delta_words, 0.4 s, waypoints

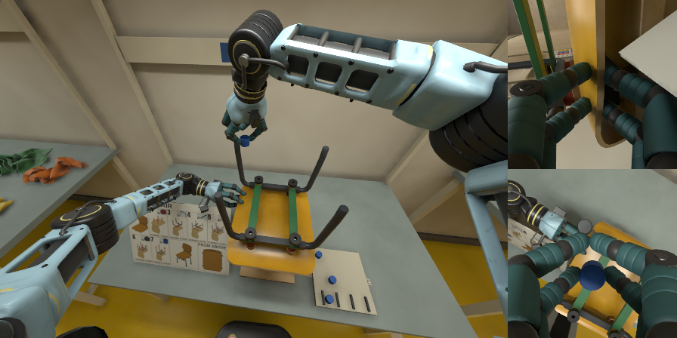R -30 245 390, -15 91 38, 93 0 38, 0, tips 18 -10 128, 19 5 127, -19 18 131, -19 -18 131. L -48 524 380, 97 17 -19, -15 98 12, 1, tips 18 10 130, 19 -7 130, -19 -7 131, -19 11 130. Base. Camera 1502, 0 70 72, 100 0 0

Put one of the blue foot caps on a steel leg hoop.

R left 16 down 2 away 25t500505497i500492495m500480491r500521491 L left 1 tipleft 1 close 1t500474483i500531480m499533478r499459462 B500500500
